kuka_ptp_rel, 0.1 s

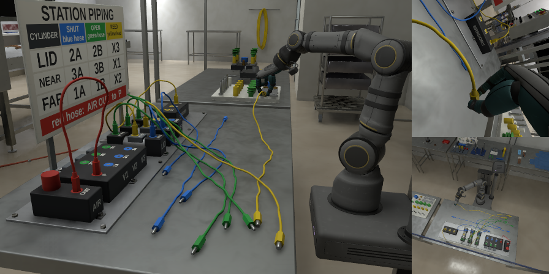R joints 26 -16 -19 108 9 48 -51, 346 -268 106, -1 -33 -94, 100 -9 2, 2, tips 13 30 104, 13 51 106, 6 38 53. Torso joints 350. Base. Camera 293 1011 357, 19 -93 -31, -98 -20 0

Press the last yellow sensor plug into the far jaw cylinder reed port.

PTP_REL {A1 -0.31, A2 0.61, A3 -0.14, A4 -2.31, A5 2.08, A6 3.35, A7 2.46}
GRIP(0.0)
